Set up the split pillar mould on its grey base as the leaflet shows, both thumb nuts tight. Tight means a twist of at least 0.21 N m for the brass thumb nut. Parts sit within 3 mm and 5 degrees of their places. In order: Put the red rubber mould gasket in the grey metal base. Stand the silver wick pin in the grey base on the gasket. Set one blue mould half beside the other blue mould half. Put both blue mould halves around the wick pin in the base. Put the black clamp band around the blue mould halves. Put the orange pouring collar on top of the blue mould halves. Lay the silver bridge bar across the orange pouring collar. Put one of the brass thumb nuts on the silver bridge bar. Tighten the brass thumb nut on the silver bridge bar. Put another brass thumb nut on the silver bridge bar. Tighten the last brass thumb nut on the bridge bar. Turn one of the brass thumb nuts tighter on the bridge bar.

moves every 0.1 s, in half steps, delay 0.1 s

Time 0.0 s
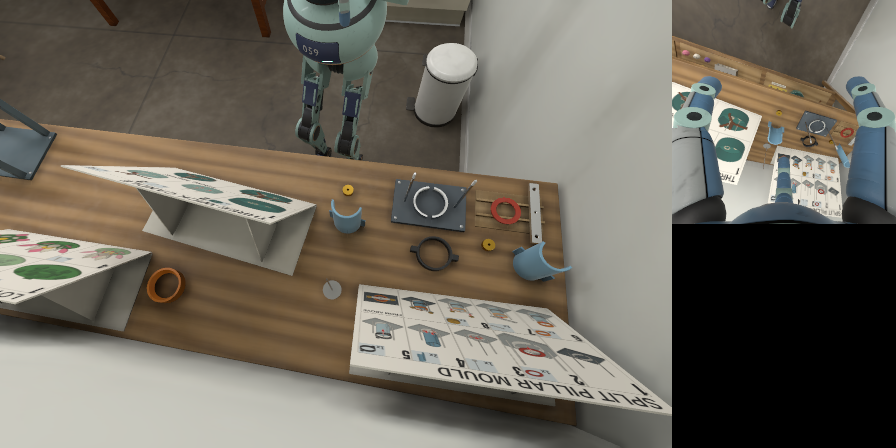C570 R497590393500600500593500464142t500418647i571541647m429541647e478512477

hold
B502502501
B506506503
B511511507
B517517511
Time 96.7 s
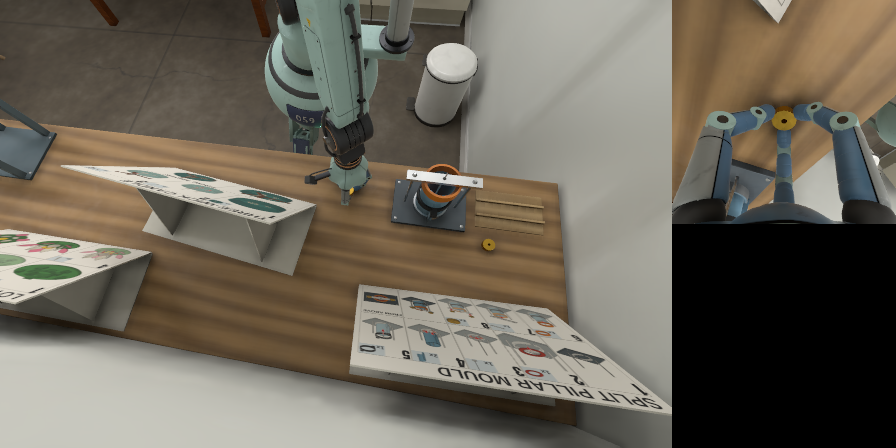C570 R500679339500600500517500599023t500480645i517510645m483509645e489533362

Rt500506497i491494496m509495496
Rt500515492i481488488m519489488
Rt500518491i477487485m522487485
R500492500m520488487
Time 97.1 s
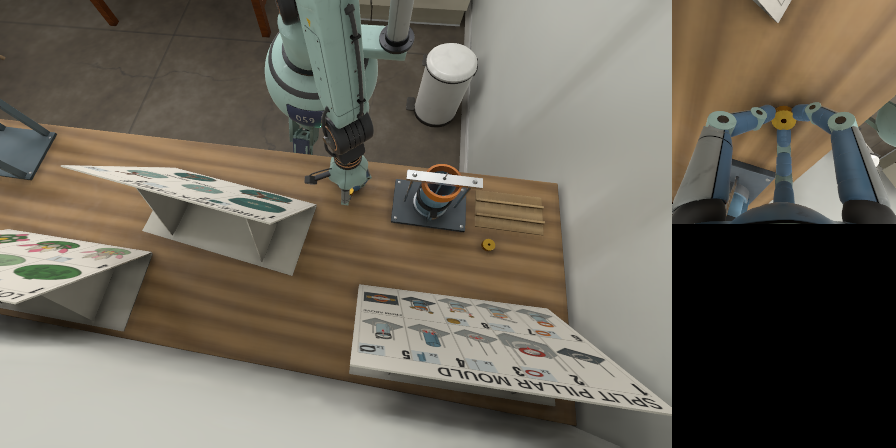C570 R500679339500600500517500599021t500481645i516509645m485509645e489533362

R500476500t500518491i478487486m521489487
R508456498500496500500
R523436495500492500500
R538422494500488500500
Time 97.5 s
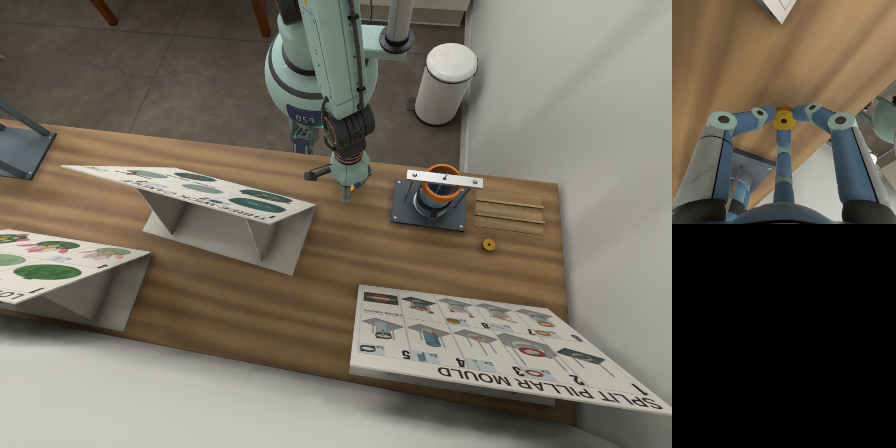C570 R501672338500600500515500599020t500481645i516509645m485508644e488529366

R546416494500484500500
R549414495500484500500
R549410495502482499500
R549412497502482499500
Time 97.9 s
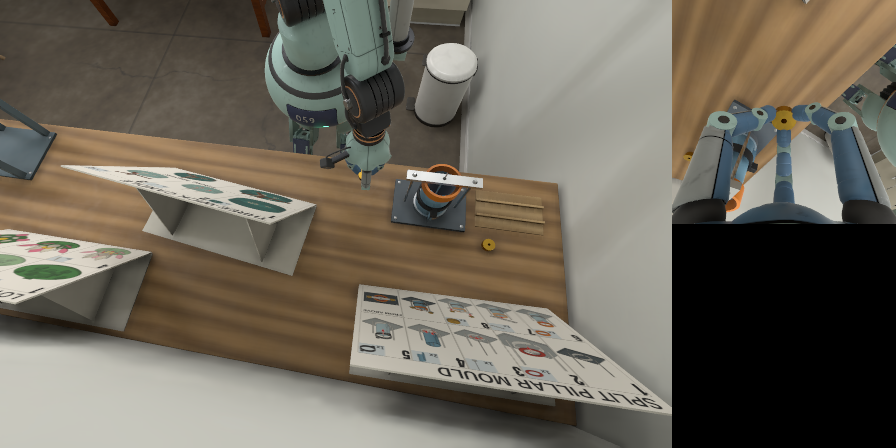C570 R511653337499600499503501600020t500481645i516509645m485508644e487521381

R553412495502484499500
R558420492502484499500
R566432483500482500500
R570454475499484498500
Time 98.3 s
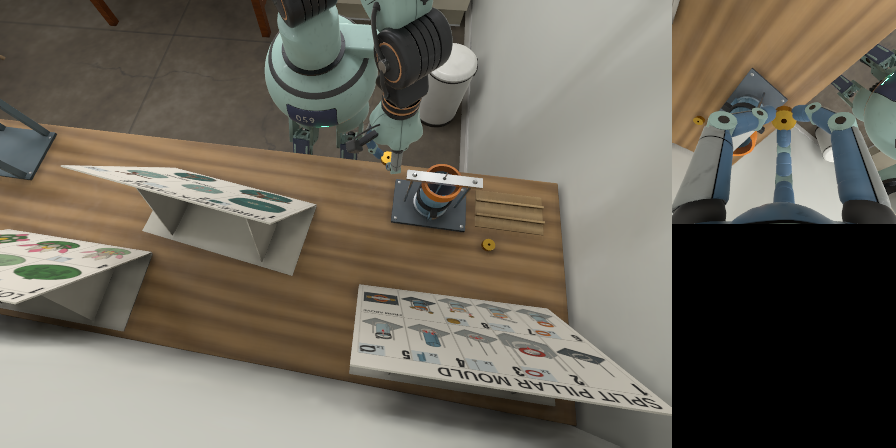C570 R523635336500600500490500600020t500481645i516509645m485508644e485517390

R569486472501486497500
R551514475502490499500
R524530488
R505526496i478486485
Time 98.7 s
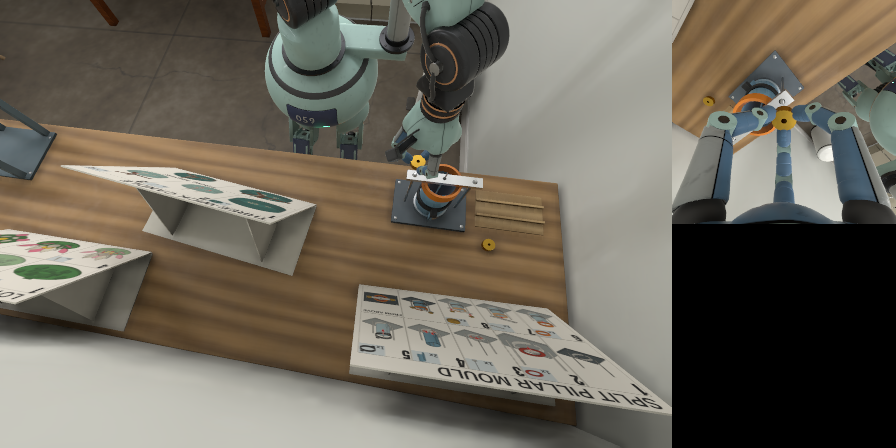C570 R536634331499600500481500598020t500481645i516509645m485508644e491519386

R498512501
hold
hold
hold
hold
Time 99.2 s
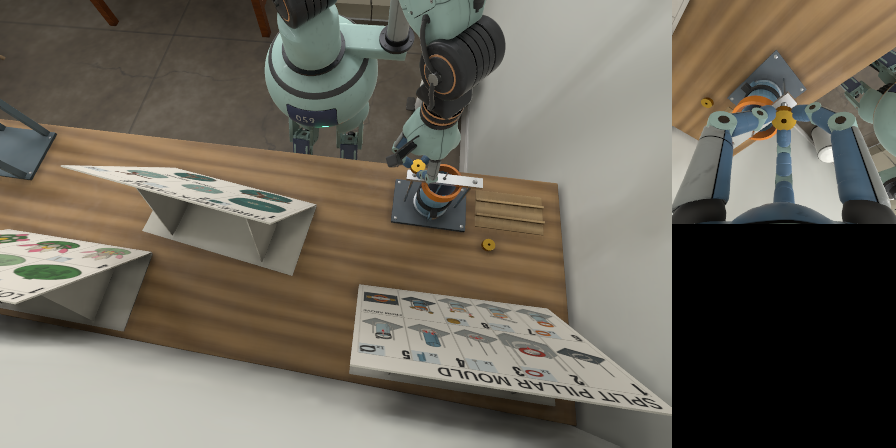C570 R536636331500600500481500598020t500481645i516509645m485508644e492520384

R500504500500484500500
R500510500500470500500
R500518500500468500500
R500522500500474500500
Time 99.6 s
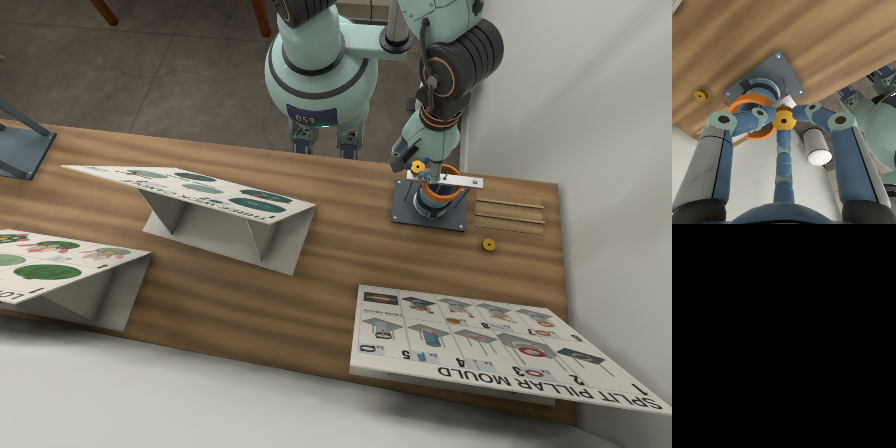C570 R536638331500600500468500595020t500481645i516509645m485508644e493520384

R500520500499486498500
R500514500
hold
R500502500498500501500
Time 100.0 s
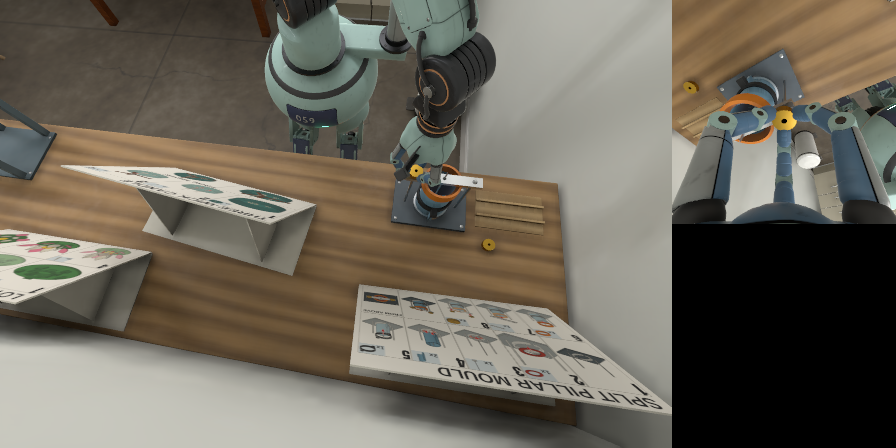C570 R536642331501600500459500591020t500482645i516509645m485509644e494521382

hold
hold
R499500498500544500500t500519490i476484483m522488486
R499500498500590500500i475484482m523487485
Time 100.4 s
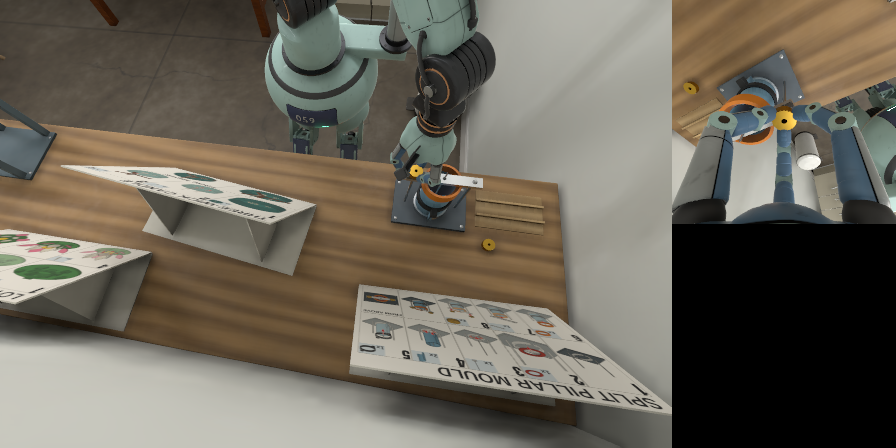C570 R536642331500600499463501593020t500482645i516509645m485509645e494521382

R499498498500606500500t500520489i474484481m524487484
R500498500500608500500
R500500500500608500500
R500498500500610500500
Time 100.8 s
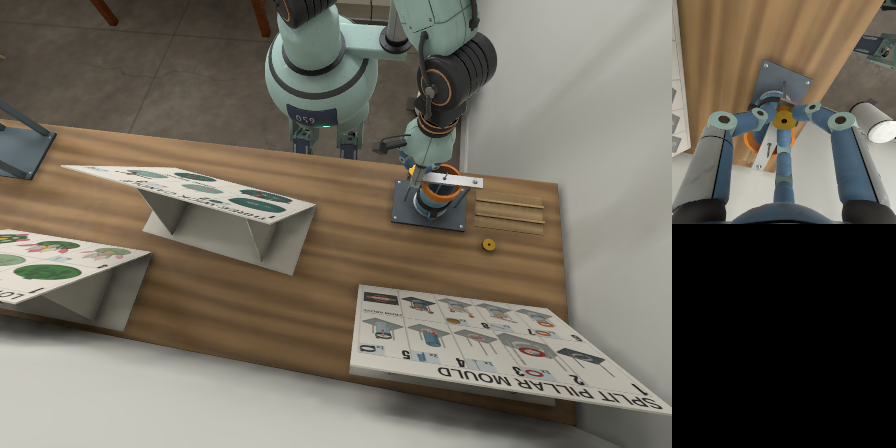C570 R536642331500600499540501592020t500482645i516509645m485508645e494522382

R500498500500608500500
R500500500499608498500
R500498500499608498500
R500498500500610500500
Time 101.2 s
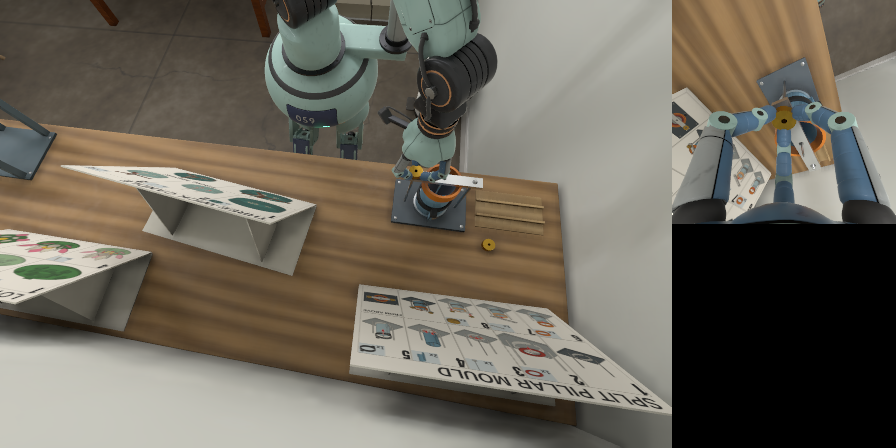C570 R536642330500600499594500534020t500482645i516509645m485508645e494522381

R500498500500608500500
R500498500500606500500
R501498502500608500500
R501498502500608500500
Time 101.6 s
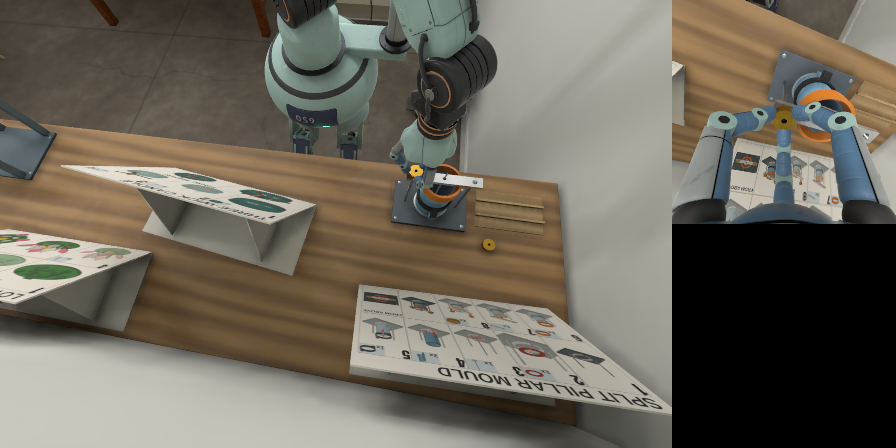C570 R536642330499600500590501456020t500482645i516509645m485508645e494522381

R501498502499608498500
R501498502497608499500
R503498501498608501500
R503498501500608500500
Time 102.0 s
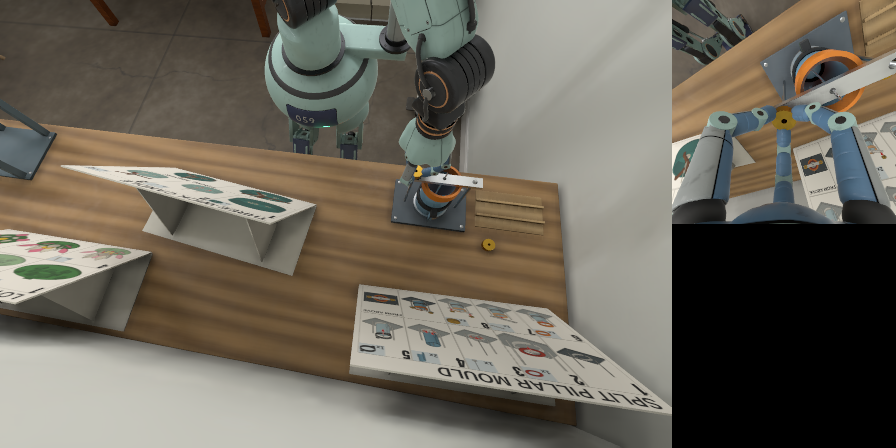C570 R535642330500600500529500404020t500482645i516509645m485508645e494522381

R502498499500608500500
R502498499500608500500
R503498501497608499500
R502498499497610499500
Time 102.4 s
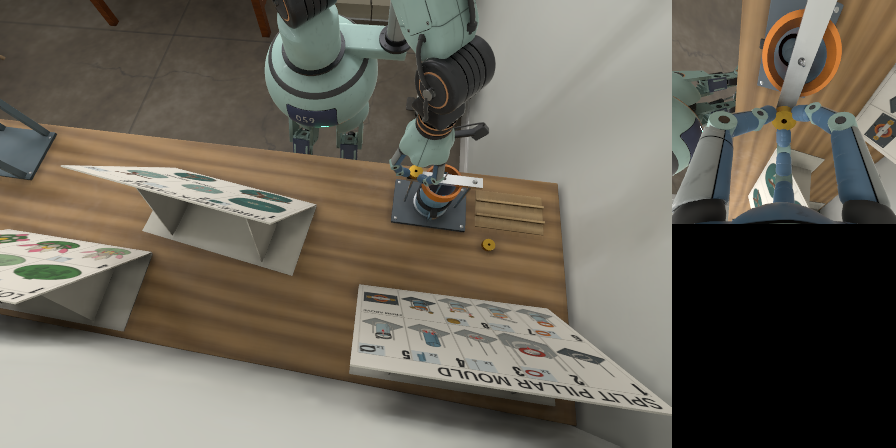C570 R535642331500600501451501413020t500482645i516509645m485508645e494522381

R502498499500608500500
R502498499500606500500
R502498499498610501500
R502498499498608501500
